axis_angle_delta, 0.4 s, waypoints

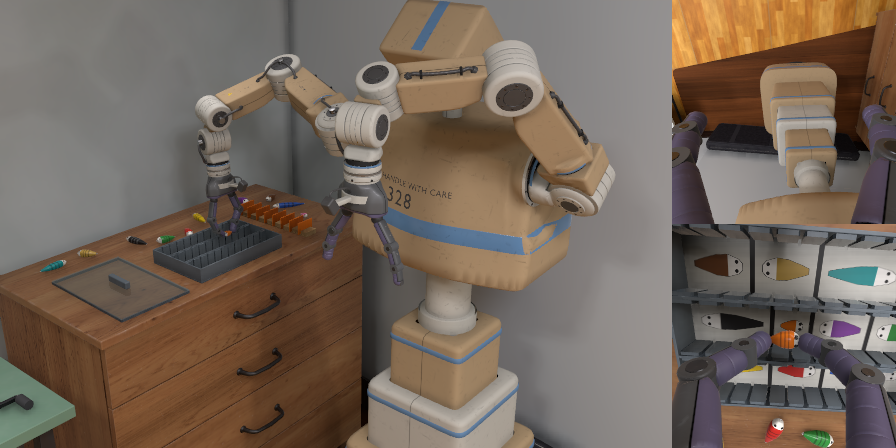R 74 -624 62, -1 11 -99, 100 4 -1, 22, tips 0 -19 146, 0 19 146. L 401 81 294, 0 0 -100, 0 -100 0, 126, tips 0 75 146, 0 -74 147. Base. Camera 1336 833 856, -70 -60 -38, -65 76 0

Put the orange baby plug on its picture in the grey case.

right position: 0.4 0.1 -0.2; rotation: 0.06 -0.14 -0.99 1.5; gripper: 0.6; thumb: 0.0 0.1 -0.1; index: 0.0 -0.3 -0.1
left rotation: -0.88 -0.47 0.07 0.1
base: 0.0 0.0 0.0
